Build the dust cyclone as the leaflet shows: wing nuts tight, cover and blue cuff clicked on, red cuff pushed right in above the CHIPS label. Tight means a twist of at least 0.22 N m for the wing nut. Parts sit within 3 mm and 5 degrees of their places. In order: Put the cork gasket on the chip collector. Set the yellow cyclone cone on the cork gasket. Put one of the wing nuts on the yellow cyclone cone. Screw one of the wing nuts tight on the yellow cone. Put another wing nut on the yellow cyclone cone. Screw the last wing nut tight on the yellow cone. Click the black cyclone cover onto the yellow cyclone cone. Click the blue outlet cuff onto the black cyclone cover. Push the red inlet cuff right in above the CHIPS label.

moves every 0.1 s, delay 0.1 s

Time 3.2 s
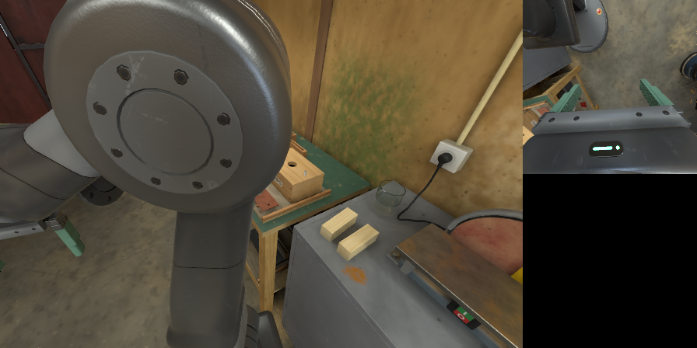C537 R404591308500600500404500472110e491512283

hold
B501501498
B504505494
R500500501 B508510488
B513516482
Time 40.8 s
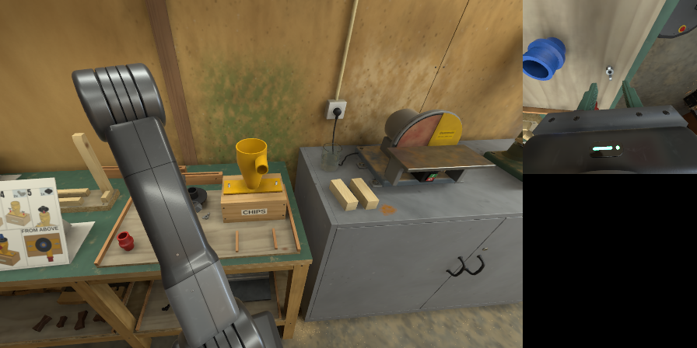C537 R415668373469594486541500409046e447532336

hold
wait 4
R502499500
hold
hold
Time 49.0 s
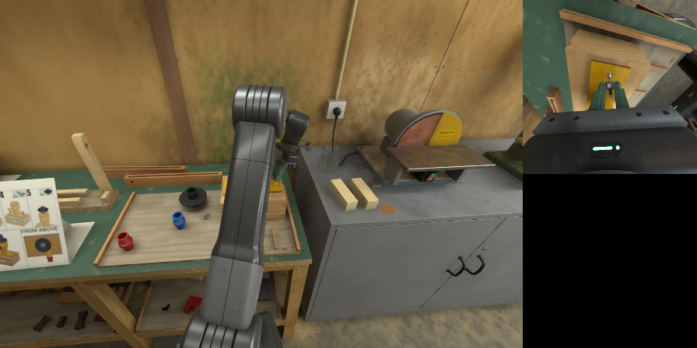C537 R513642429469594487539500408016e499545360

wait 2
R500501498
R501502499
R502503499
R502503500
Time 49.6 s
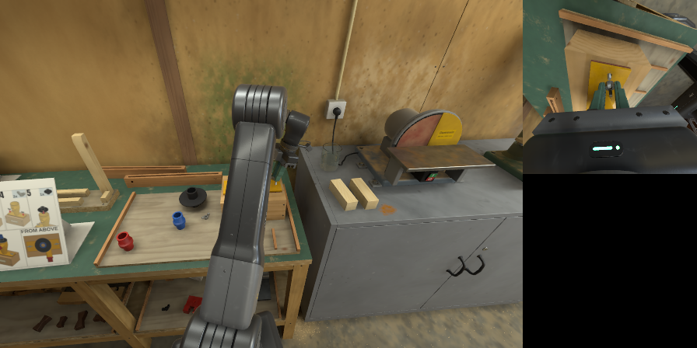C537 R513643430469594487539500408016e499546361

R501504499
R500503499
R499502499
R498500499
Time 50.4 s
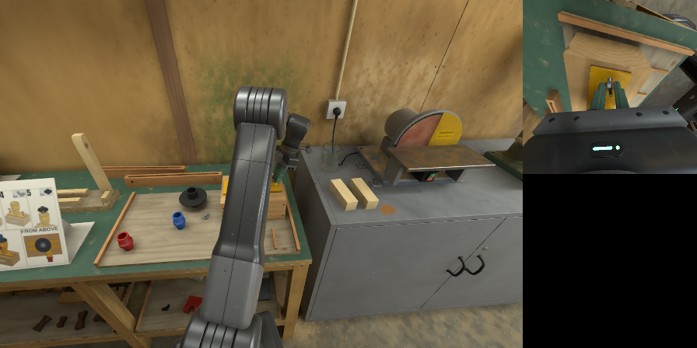C537 R514646430469594487539500408016e499547361

R499504498
R499504499
R499503499
hold
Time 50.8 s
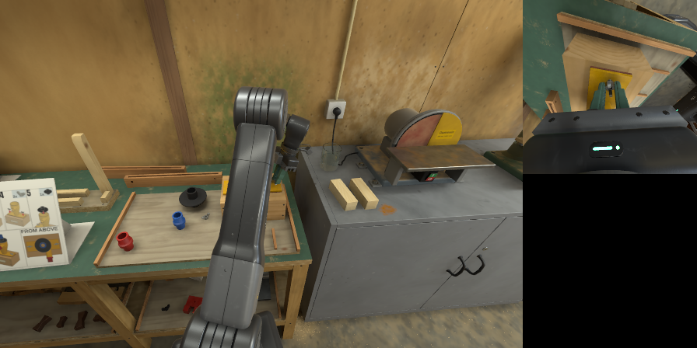C537 R514647430469594487539500408016e499547362

hold
R499500498500500500540
R499500498500500500540
R499500498500500500540
R499499499500500500540
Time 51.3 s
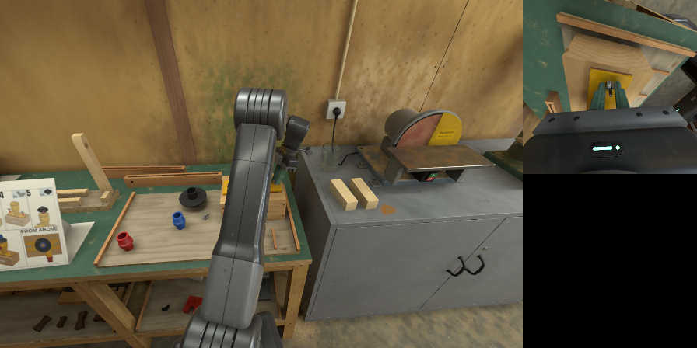C537 R514648429469594486539500408037e499547362

R499499499500500500540
R500499499500500500540
R500499499500500500540
hold
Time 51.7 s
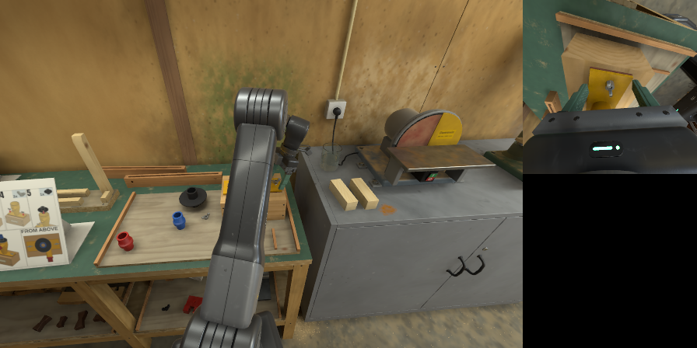C537 R514648429469594486539500408092e499548362

hold
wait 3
R501499497502499499500
R503499495503497497500
R507498492505494496500
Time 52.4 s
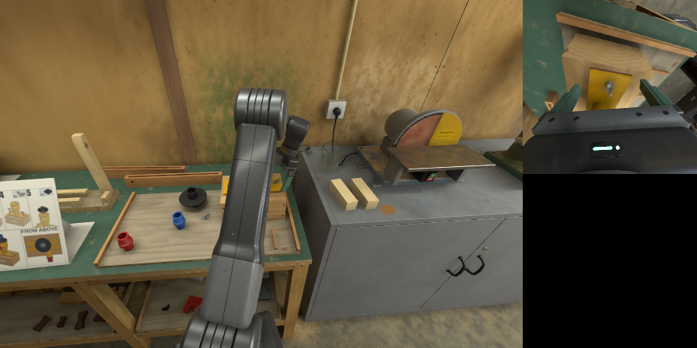C537 R514648429469594487540500408110e499547362

R510498490507493494500
R511498489508493493500
R510498489507492493500
R509499491506493494500
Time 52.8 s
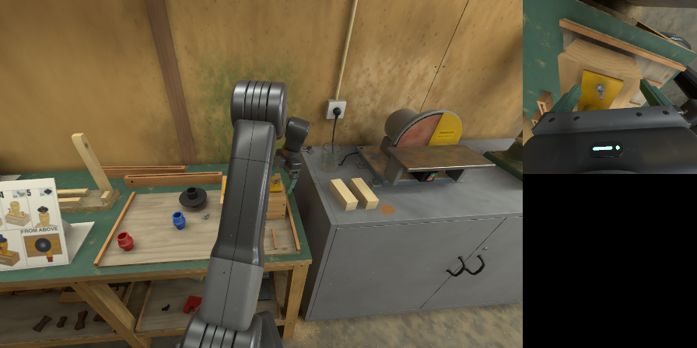C537 R518647426479598494550506413110e498541356

R507499493505495496500
R505499495503497497500
R504499497
R506499499
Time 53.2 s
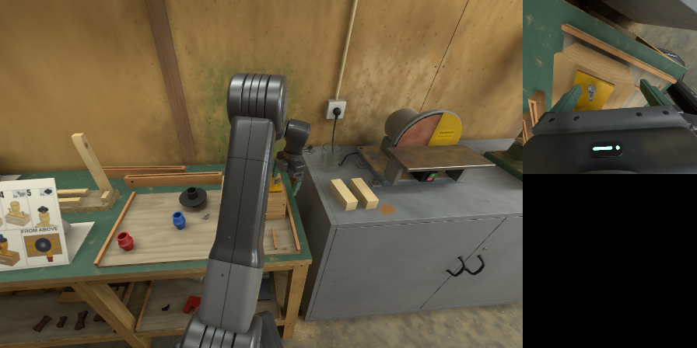C537 R521647423485599498556507417110e498538353

R510499500
R512499495
R513499486
R510499481
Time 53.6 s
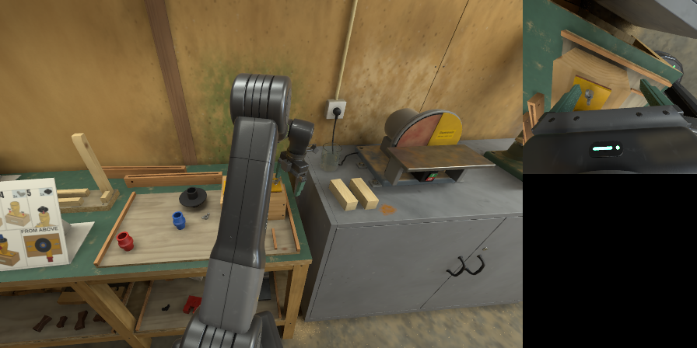C537 R526647422485599498556507417110e500538352

R506499482
R496499482
R481499481
R474499483
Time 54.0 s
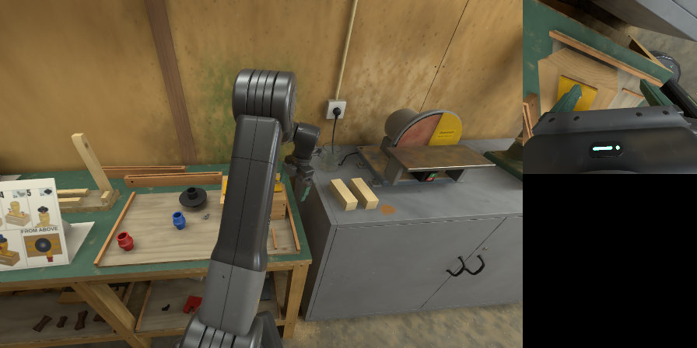C537 R526647415485599499555508417110e499534348

R477500488
R483500500
R486499512
R488499517
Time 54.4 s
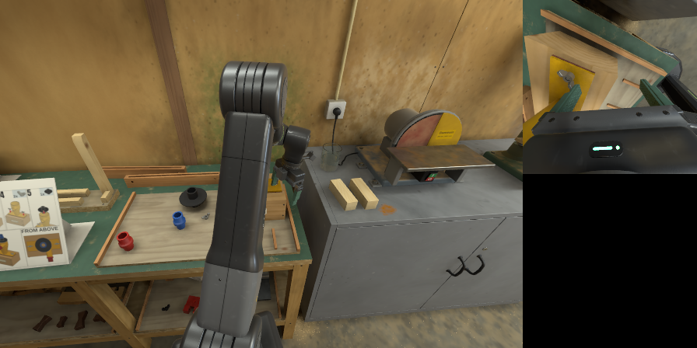C537 R518647413485599498556507417110e496533347

R492499516
R503500515
R518499517
R524499515
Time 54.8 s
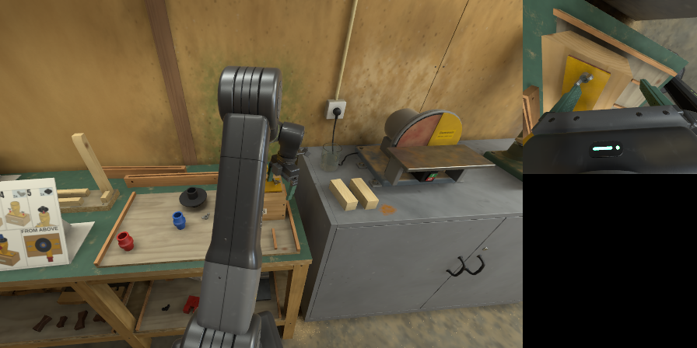C537 R518647420485599498556507417110e497537352

R521499509
R515500497
R514499486501500500500
R511499481
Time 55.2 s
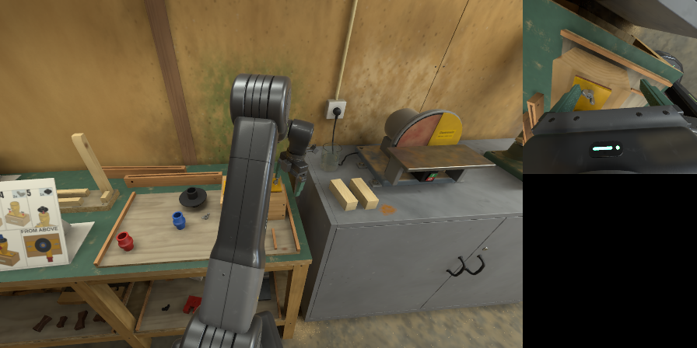C537 R525648423484599498556507417110e500539353

R506499482
R496499482
R481499480
R474499482
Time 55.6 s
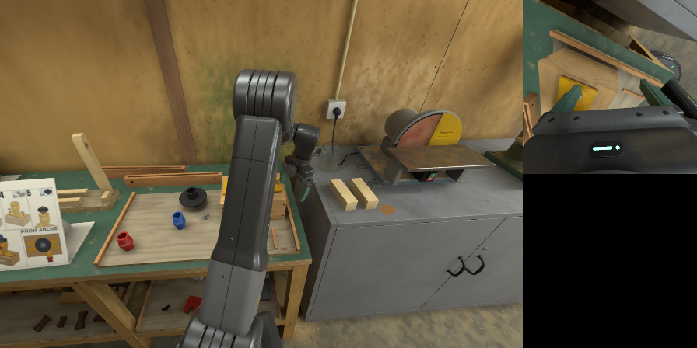C537 R526648415484599499556508417110e499534348

R478499488
R484499500
R486500512
R487500517
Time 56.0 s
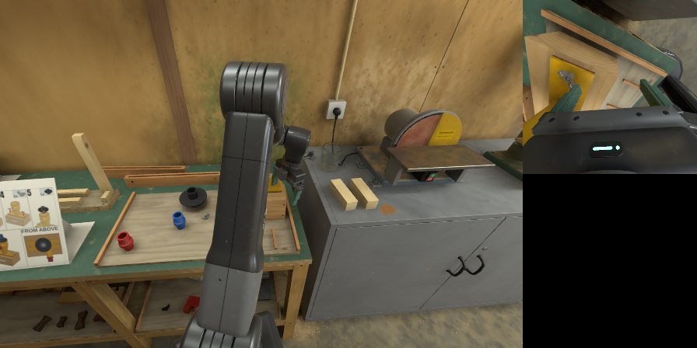C537 R518647413485599499556508417110e496533347

R492500516
R503499515
R518499517
R524499515
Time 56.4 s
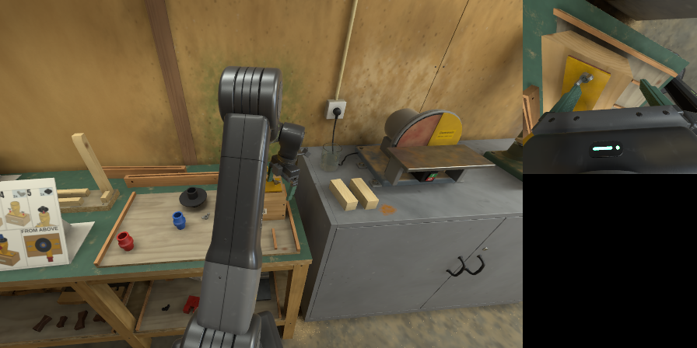C537 R518648420484599499556508418110e497537352

R521500508
R515499497
R513499487
R511499481
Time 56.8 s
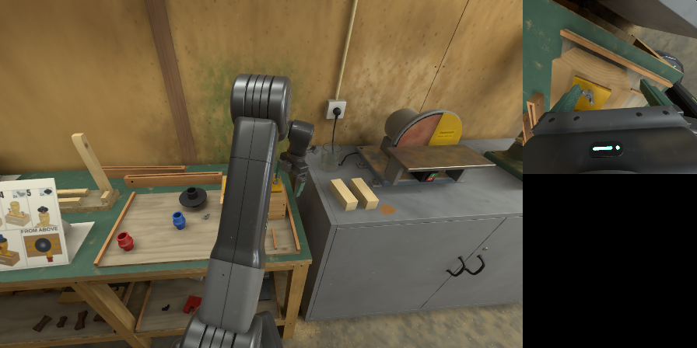C537 R526648422484599499556508418110e501538352

R506499481
R496499482
R481499481
R474499483
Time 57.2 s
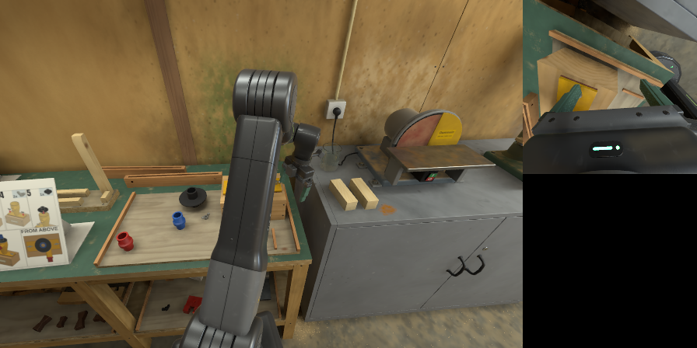C537 R526648415484599499556508417110e499534348

R477499488
R483500500
R486500511
R488500517
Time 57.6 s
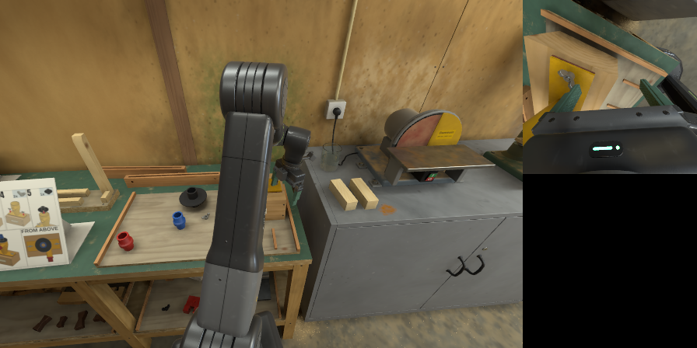C537 R518648413485599499556508417110e496533347

R492500516
R503499515
R518499517
R524499515
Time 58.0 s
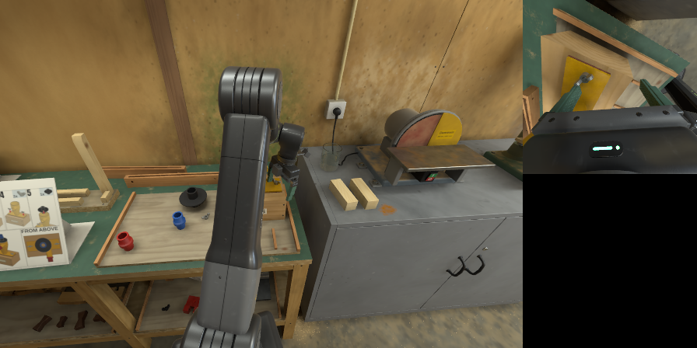C537 R518648420484599499556508418110e497537352

R521500509
R515499497
R514499486
R511498481
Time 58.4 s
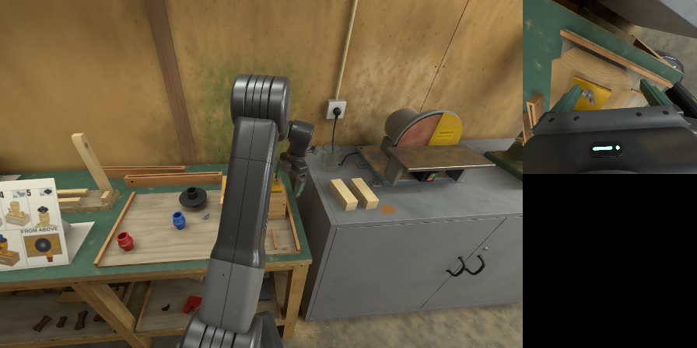C537 R526648422484599499556508418110e501538352

R506499481
R495499482
R481499481
R474499483
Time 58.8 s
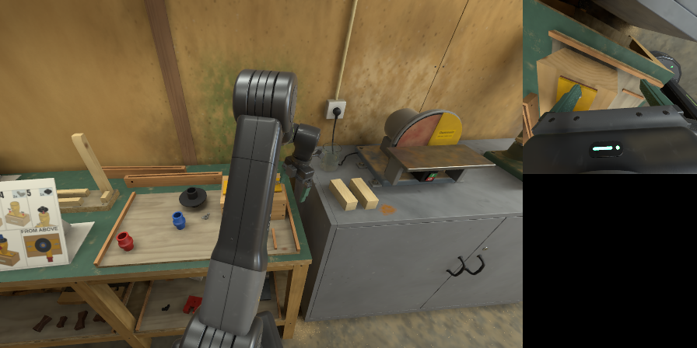C537 R526648415484599499556508417110e499535348

R478500488
R483500500
R486499511
R488499517
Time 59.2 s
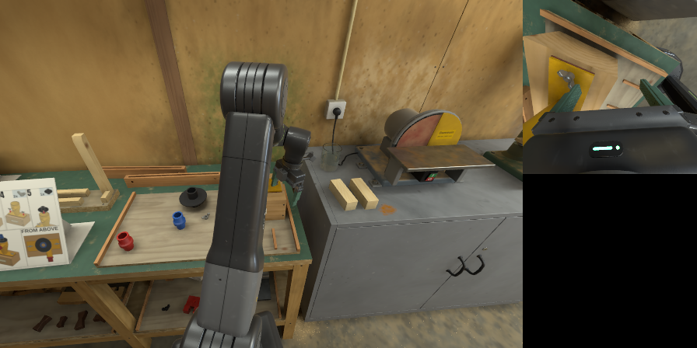C537 R518648413485599499556508417110e496533348

R492499516
R503500515
R517499517
R522499515
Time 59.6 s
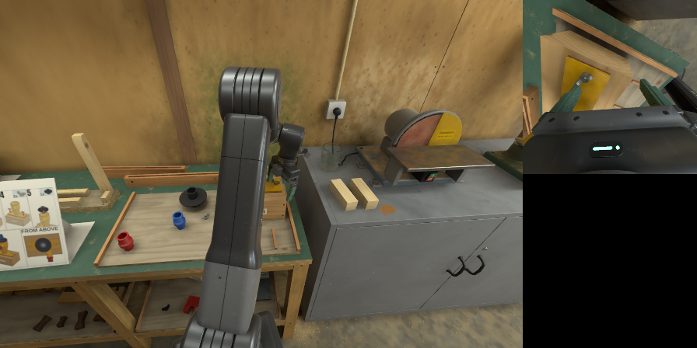C537 R518648420484599499556508418110e497537352

R516499508
R507500501
hold
hold
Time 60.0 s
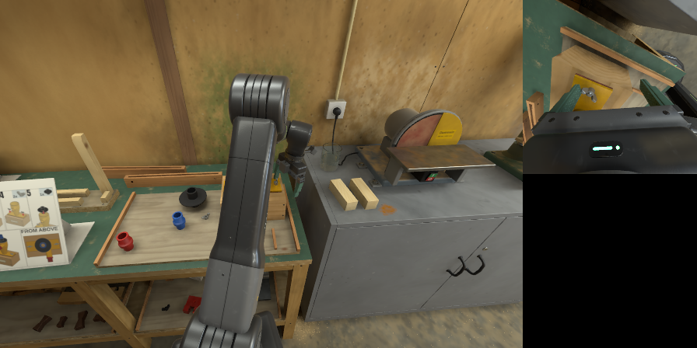C537 R523648423484599499556508418110e499539354

hold
R493499504498499501500
R487499508496497503500
R484499509492495505500
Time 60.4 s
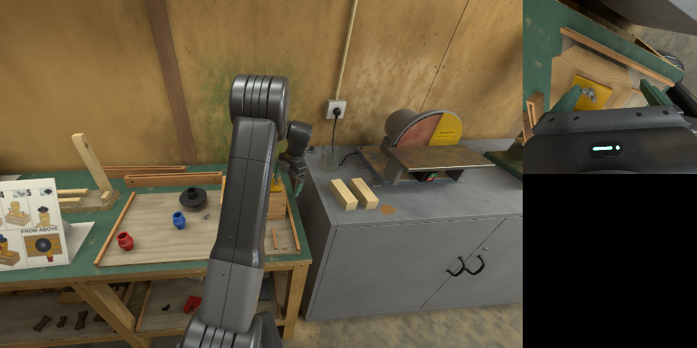C537 R521648425483598497557507418110e498541356

R485500506489493508500
R486500505489492509500
R488499505489492508500
R491498504491493507500
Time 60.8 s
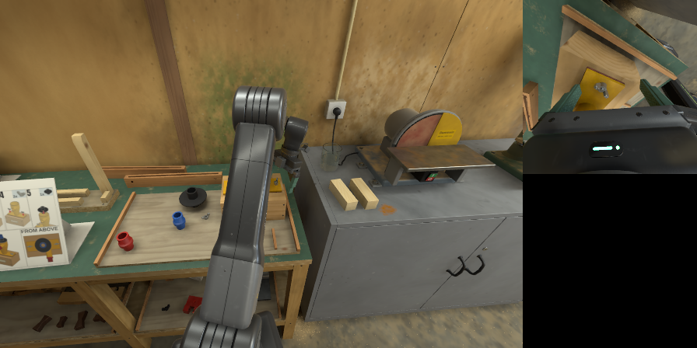C537 R516649428474594480565502424110e499550365

R493499502494496505500
R496499500497498503500
hold
hold
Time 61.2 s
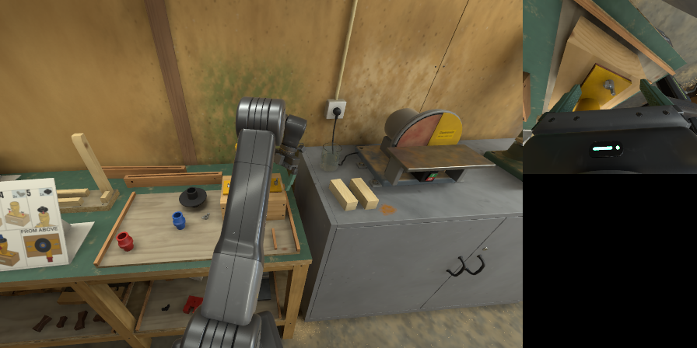C537 R513648429469591471569500428110e499555368

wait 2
R500500499500497500460
R500500499500493500460
R500500499500492500460
R500499499500493500500
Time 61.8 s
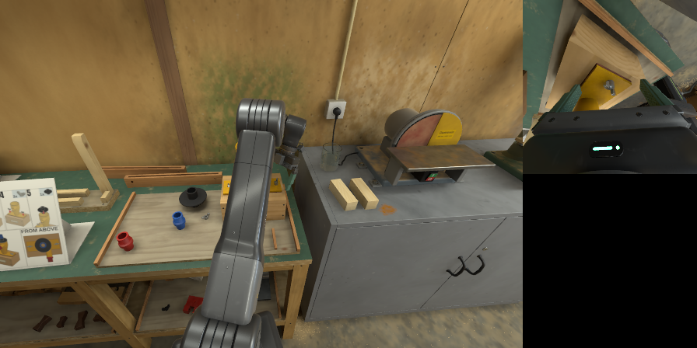C537 R513649429471591469573500432110e499556369

R499499499500495500460
R499499499500498500460
R499499498500500499460
R500499498500500499460
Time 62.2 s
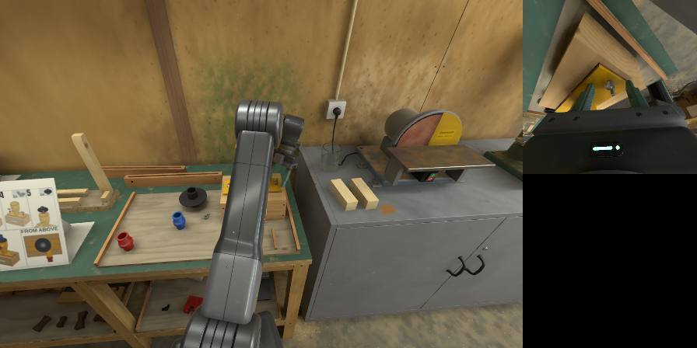C537 R513649429473590467577500436048e498556369

R499499499500500500472
R499499499500501500500
R499499499501508500500
R499499500501515500500
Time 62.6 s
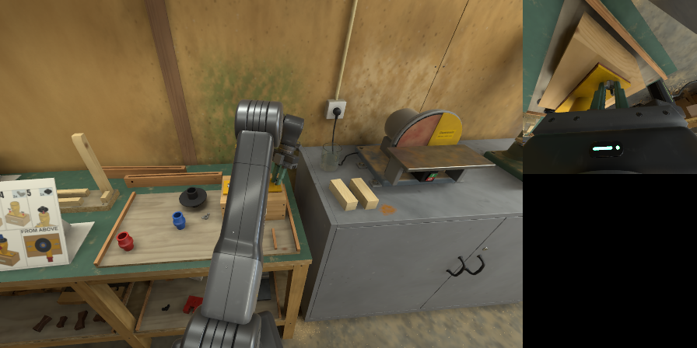C537 R513649429473591468576499435015e499555369

R499499500500518500500
R499499500500519500500
R499499500500519500500
R499499500500519500500
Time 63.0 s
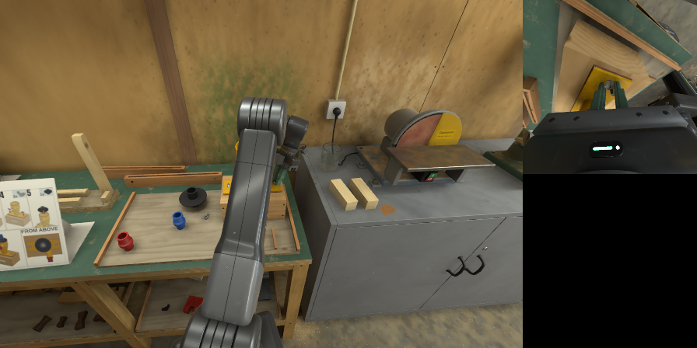C537 R513649429465591476556500417015e501553366

R499499500500519500500
R499499500501519500500
R499499500501518500500
R499499500500519500500
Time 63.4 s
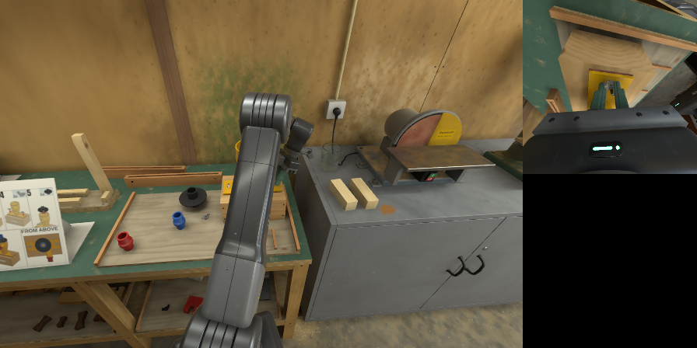C537 R513649430460591487531500405015e502549363

R499499500500519500500
R499499500501519500500
R499499500501519500500
R499499500501519500500
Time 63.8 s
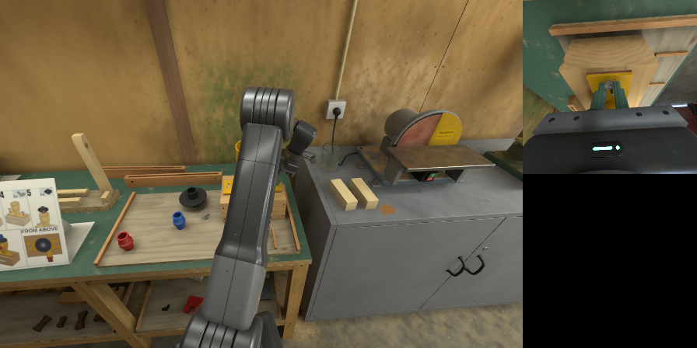C537 R513649430458591498504500400015e503545359

R499499500500519500500
R499499500500519501500
R500499500501519501500
R500499500501519500500
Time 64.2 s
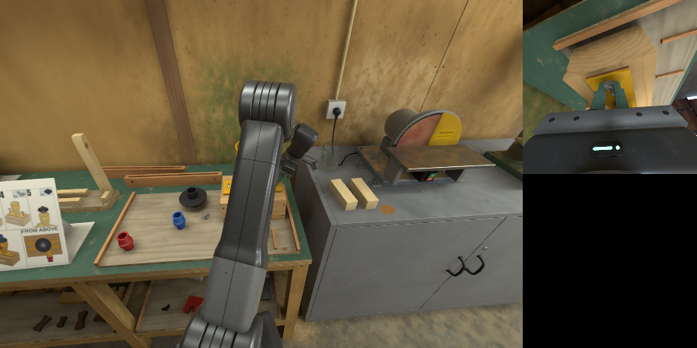C537 R513649430459591508480499402015e503542356

R500499500501520500500
R499499500501520500500
R499499499501516500500
R499499499501512500500
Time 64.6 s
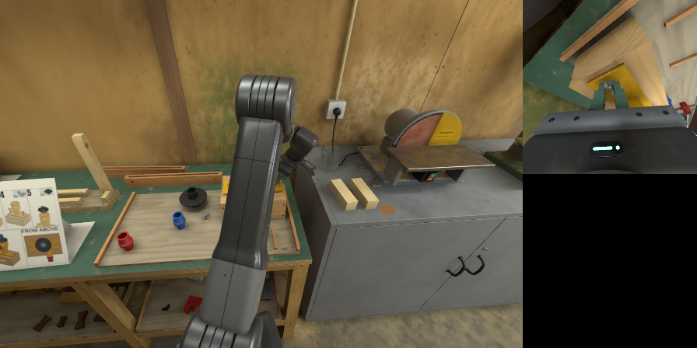C537 R513649430463591520453500412015e501538352

R500499499501508500500
hold
hold
R499499499501502500540
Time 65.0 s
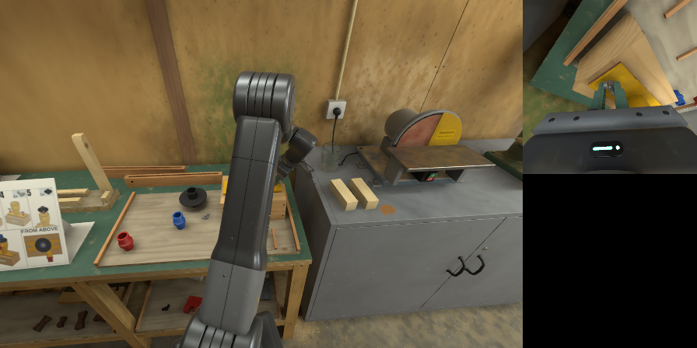C537 R513649430464591522447500415015e501537351

R499499499501502500540
R499499499501502500540
R500499499501502500540
R500499499500501500528
R500499499500501500500
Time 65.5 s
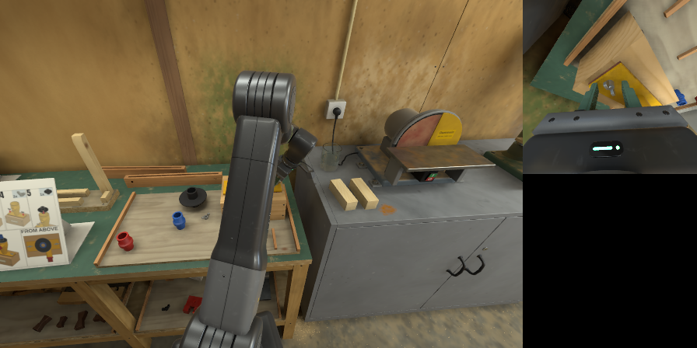C537 R513649430464591523445500416055e501537351

hold
hold
hold
R499499499
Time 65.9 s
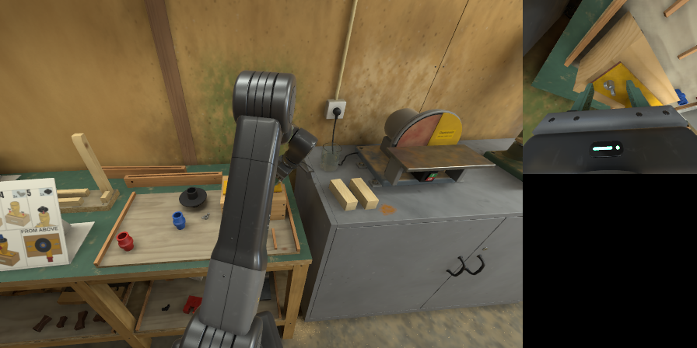C537 R513649430465591523445500417060e501537351

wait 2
R500497498
R503487496500502500500
R507475493500504500500
R511462490500505500500
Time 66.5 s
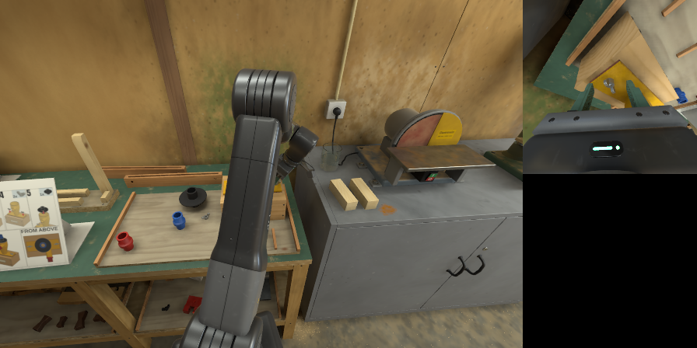C537 R515644429465591524443500418060e501535348

R514454488500506500500
R515449487500508500500
R514447486500509500500
R506447484500511499500
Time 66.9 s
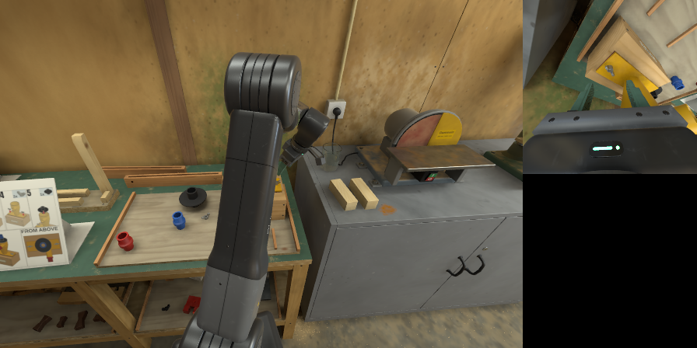C537 R520626425468591527435500424060e500528339

R497450481500514500500
R481458478500517500500
R468468476500520500500
R457480476500521500500
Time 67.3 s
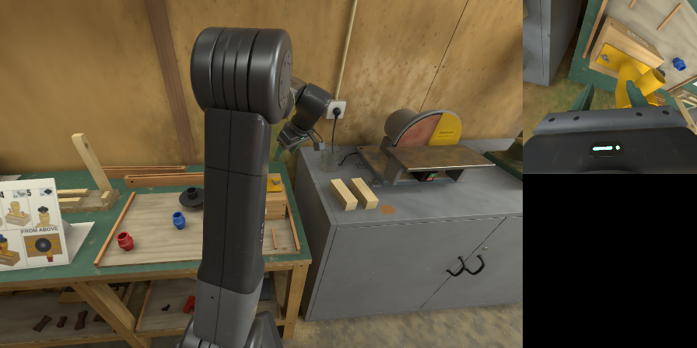C537 R515605416476591535417500444060e491517317

R453490478500520500500
R450496481500520500500
R449499483500521500500
R448502488500522500500
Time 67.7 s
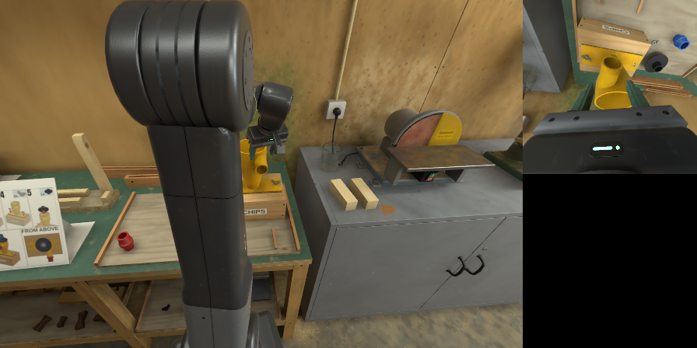C537 R494603408488591541404501471060e483513301

R447505493500522500500
R447509499500523501500
R449512504500523501500
R451516509500523501500
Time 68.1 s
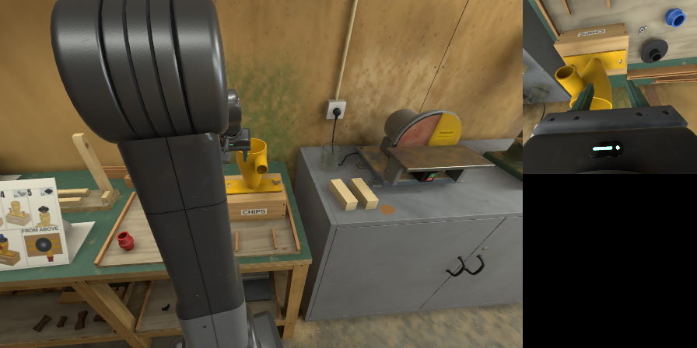C537 R475605407501591542400501500060e479512298

R452520512500523501500
R456526513500522501500
R461533511501521501500
R469541507501519501500
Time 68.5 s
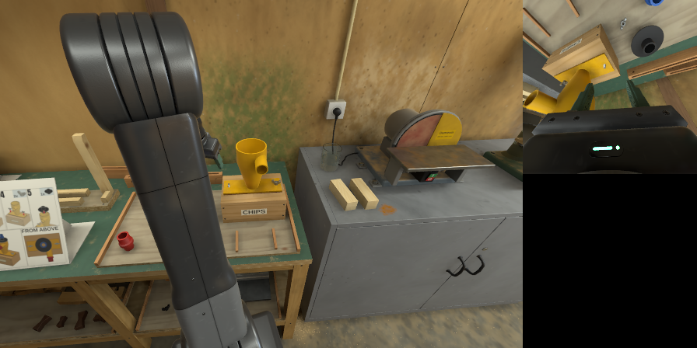C537 R453617412516591539407501536060e467517314

R476547504500517501500
R485551501500514501500
R491553499501511500500
R495554497501509500500
